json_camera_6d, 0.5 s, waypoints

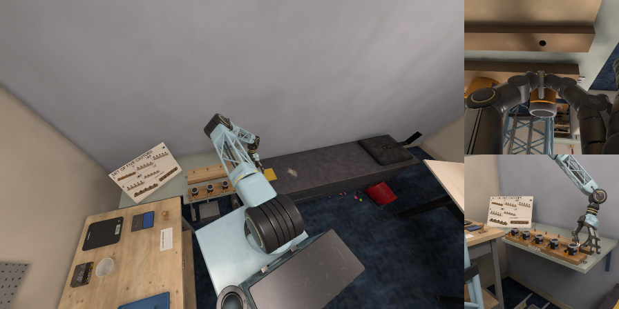R 162 140 1312, 1 90 44, 99 -7 13, 5, tips 0 -16 175, 30 102 173, 0 13 177, -30 95 176. Base. Camera 2048, 0 -61 -79
{"arm": {"position": [0.162, 0.140, 1.312], "rotation": [-0.152, -0.429, 0.890, 0.988, -0.074, 0.133], "gripper": 0.005, "thumb": [0.000, -0.016, 0.175], "index": [0.030, 0.102, 0.173], "middle": [0.000, 0.013, 0.177], "ring": [-0.030, 0.095, 0.176]}, "base": [0.000, 0.000, 0.000]}

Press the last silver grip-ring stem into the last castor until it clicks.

{"arm": {"position": [0.162, 0.119, 1.287], "rotation": [-0.152, -0.426, 0.892, 0.988, -0.075, 0.133], "gripper": 0.000, "thumb": [0.000, -0.011, 0.173], "index": [0.030, 0.097, 0.175], "middle": [0.000, 0.006, 0.174], "ring": [-0.030, 0.094, 0.176]}, "base": [0.000, 0.000, 0.000]}
